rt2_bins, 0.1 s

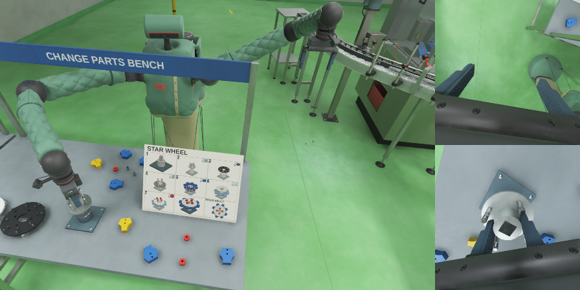R 922 -218 132, 0 0 -100, -76 -65 0, 43. L 419 739 514, 0 0 -100, 0 -100 0, 110. Base. Camera 1503 353 970, -75 -2 -66, -5 100 3

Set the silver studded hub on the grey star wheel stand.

0 129 128 126 128 128 128 180 128 128 128 128 128 128 0 128 128 128
